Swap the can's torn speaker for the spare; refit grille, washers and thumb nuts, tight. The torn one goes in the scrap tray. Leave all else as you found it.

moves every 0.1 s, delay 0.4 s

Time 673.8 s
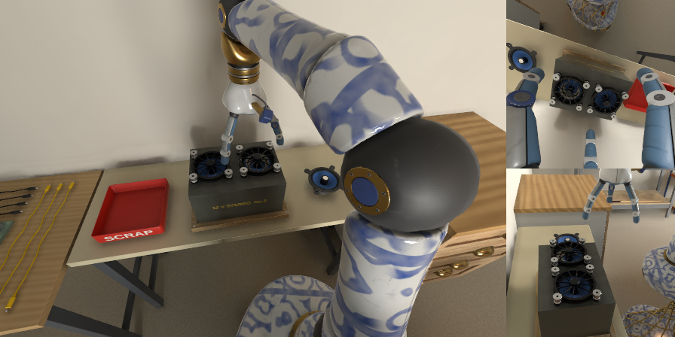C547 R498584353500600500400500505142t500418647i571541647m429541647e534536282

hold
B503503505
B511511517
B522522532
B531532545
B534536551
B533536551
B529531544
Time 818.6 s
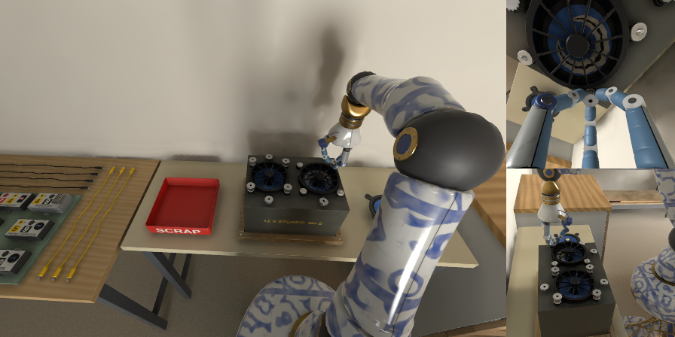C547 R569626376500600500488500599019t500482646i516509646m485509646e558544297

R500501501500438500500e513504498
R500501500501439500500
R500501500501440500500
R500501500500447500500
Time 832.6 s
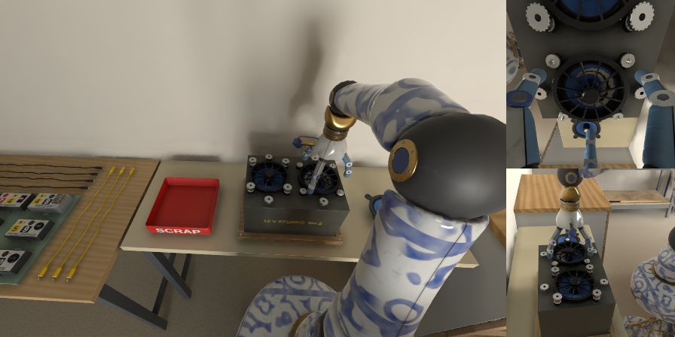C547 R555626363500600500555500584142t500421647i568540646m432540646e548537286

Rt500503500i497498500m503498500
Rt500505500i495497500m505497500
R500500500500499500500m505497500
Rt500503500i496497500m505497500
Rt500503500i496497500m505497500
Ri496497500m505497500
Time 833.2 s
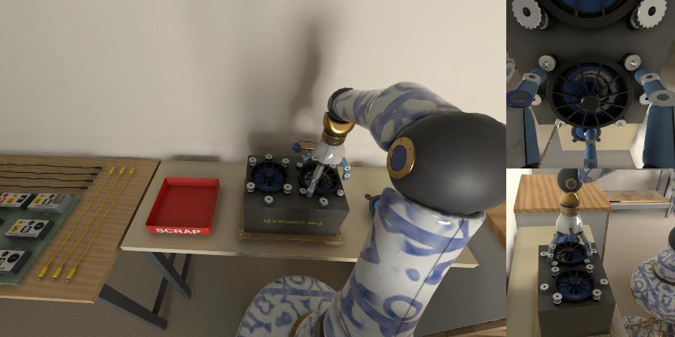C547 R555629363500600500555500584140t500422647i567539646m432539646e548537287

Rt500503500i499500500m501500500
Rt500503501i494497502m506497502
Rt500510502i484492502m516491502
Rt500517503i475486502m525485502
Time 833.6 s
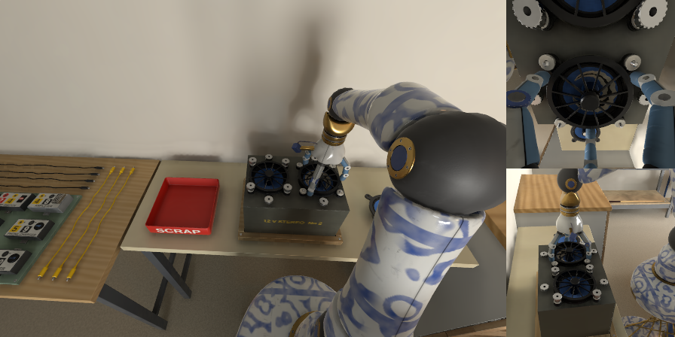C547 R555629363500600500554500584126t500427647i561535646m439535646e548538287

Rt500518502i475486501m526485501
hold
R500498500m525486501
R500496500
R500492500
R500488500
R500486500
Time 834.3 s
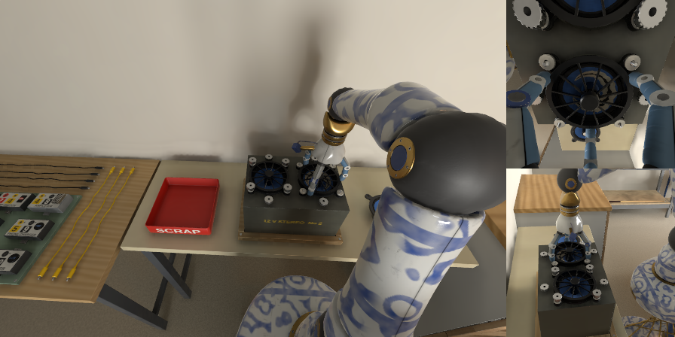C547 R555629363500600500554500584122t500429647i560534647m441534647e548538287

R500487500
R499490500
R498493500
R494496500
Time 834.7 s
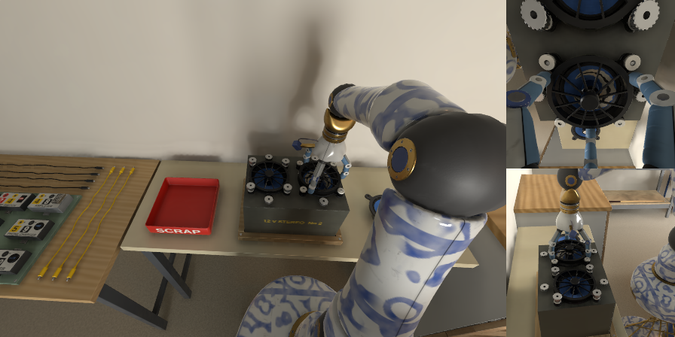C547 R555626363500600500554500584122t500429647i560534647m441534647e548537286

R490498501
R484499501
R479500501
R473500501
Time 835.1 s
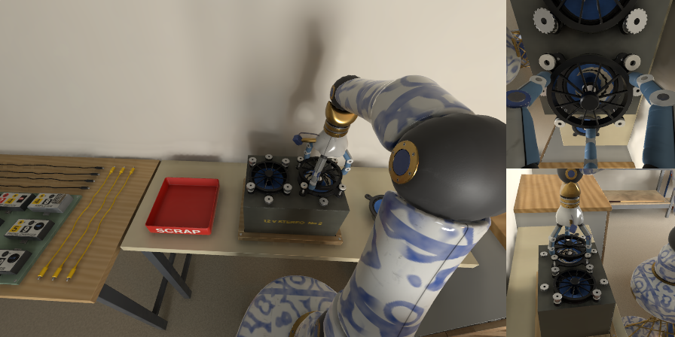C547 R554622363500600500554500584122t500429647i560534647m441534647e548537285

R469500501
R466500502e497502504
R466499502
R466499502
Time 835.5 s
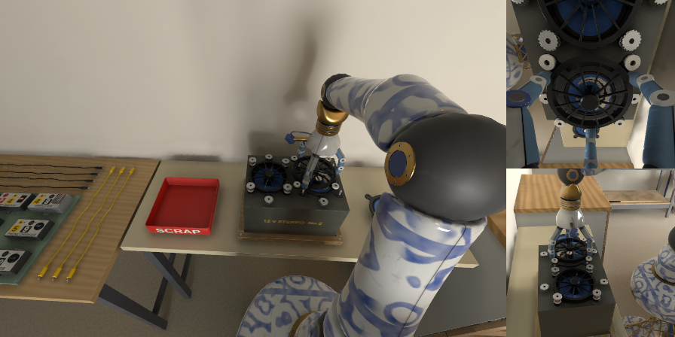C547 R548622363500600500554500584122t500429647i560534647m441534647e546537285

R466500501
R469500501m524485501
R473499501
R478499501
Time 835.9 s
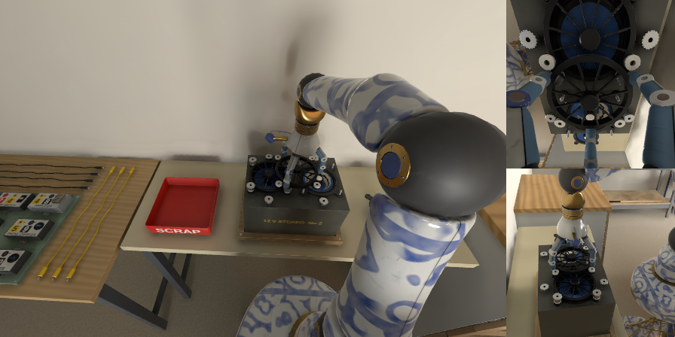C547 R534621364500600500554500584122t500429647i560534647m441534647e544537286

R483500501
R489501501
R493502501
R497503500
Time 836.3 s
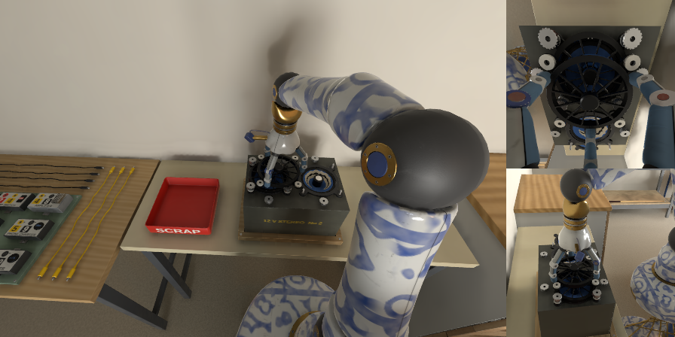C547 R521621365500600500554500584122t500429647i560534647m441534647e542538288

R499503500
R500502500
hold
hold
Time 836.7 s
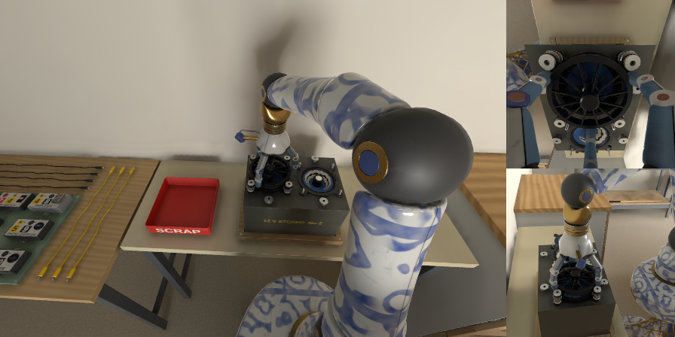C547 R516622365500600500554500584122t500429647i560534647m441534647e540538290

Rt500510502i487493502m514492502
Rt500501500i499499500m501499500
Rt500499500i501500500m499500500
Rt500499500i501501500m499501500
R500496500t500498500i501501500m499501500
R500493499t500498500i502501500m498501500
R500491499500499500500t500494500i506503500m494503500
R500491500t500496500i505503500
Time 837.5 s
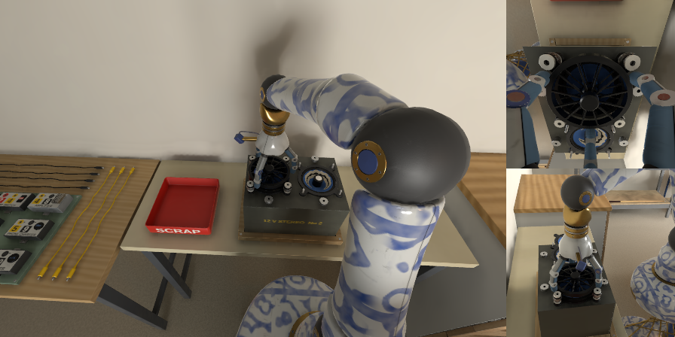C547 R515623365500600500554500584126t500427647i561534647m439535646e540539290

Rt500498500m496503500
Ri501501500
hold
hold
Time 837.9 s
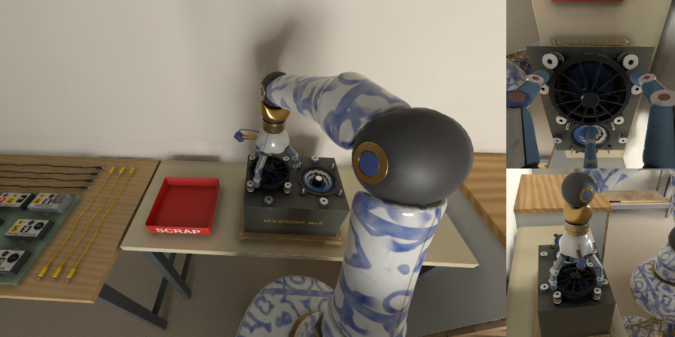C547 R515621365500600500554500584130t500425647i563536647m437536646e540538289

R501494500t500504500i497499500m503498500
R502490500t500509500i492496500m508495500
R507491499t500512500i489494500m511494500
R514495499t500509500i490494500m511494500
R527497499500501500500t500506500i490494500m511494500
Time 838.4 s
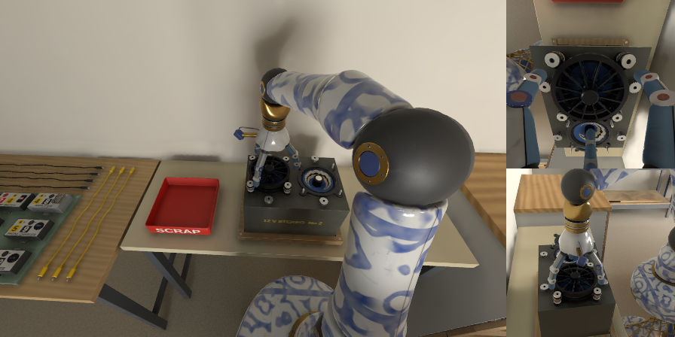C547 R515619365500600500553500585140t500422647i568539646m432539646e540538289

R538499498t500504500i490494500m511494500
R544500497t500505499i490494500m511494500
R546500497t500507499i490494500m511494500
R546499497499501499500t500508500i489494500m511494500
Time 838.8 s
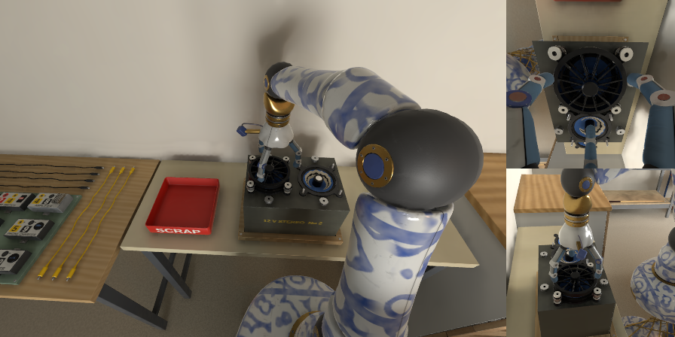C547 R518616365500600500553500585116t500433647i557533647m443533646e541538288

R546499498t500509500i489494500m510494500
R540501498500501500500t500509500i490494500m510494500
R531503498t500509500i490494500m510494500
R518510499t500510500i490494500m510494500
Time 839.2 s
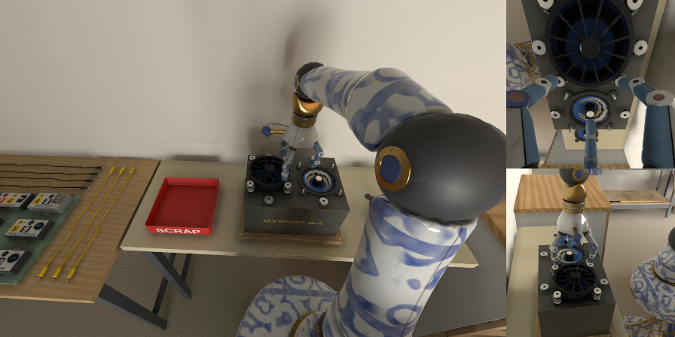C547 R533616364499600500554500584096t500439647i547527647m454527646e544536284

R508520500t500512500i495498500m504497500
R503528500t500512500i495498500m504497500
R501530500t500512500i497498500
R500524500t500501499i496497499m504498499
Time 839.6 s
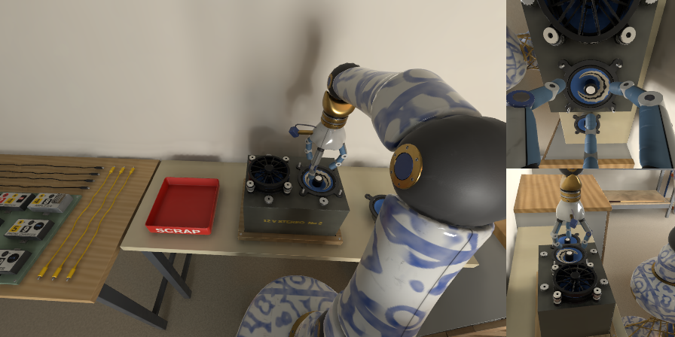C547 R552616363499600500555500583067t500451646i533519647m467519647e547536283

R499517500t500506498i489493496m511494496
R499508500t500504500i499500500m501500500
R500502500t500506500i496498499m504498499
Rt500509497i491495496m509495496
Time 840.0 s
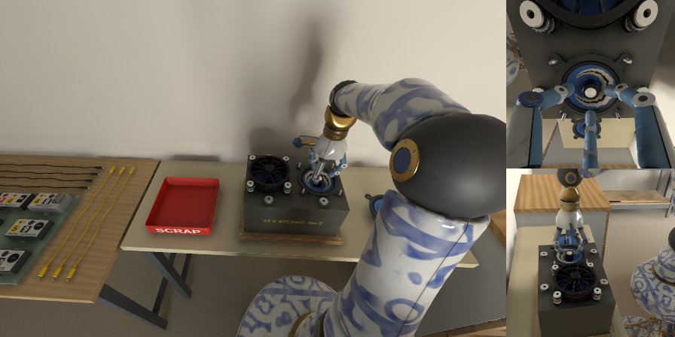C547 R555627363499600500555500583048t500466647i527516647m474515647e548537286

Rt500500501i504502501m496502501
hold
Ri507505503m493505503
Rt500501500i500500501m500500501
